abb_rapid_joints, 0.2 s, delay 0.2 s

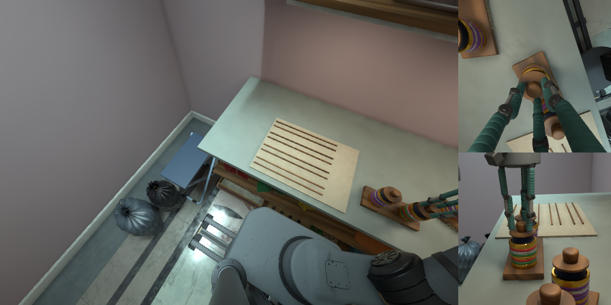R joints 69 -35 44 80 -18 65 -158, 478 -391 132, 0 0 -100, -96 -28 0, 36. Torso joints 772. Base. Camera -2 201 789, 43 24 -87, 49 -87 0
MoveAbsJ [69.3,-35.4,44.2,80.2,-17.9,65.2,-157.6], vmax, fine, tool0;
g_MoveTo 35.6;
Set_torso [772.3];
Set_base [0.0,0.0,0.0];

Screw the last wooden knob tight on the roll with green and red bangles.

MoveAbsJ [68.2,-34.0,43.8,81.0,-17.7,64.7,-145.0], vmax, fine, tool0;
g_MoveTo 20.6;
Set_base [0.0,-0.1,0.0];
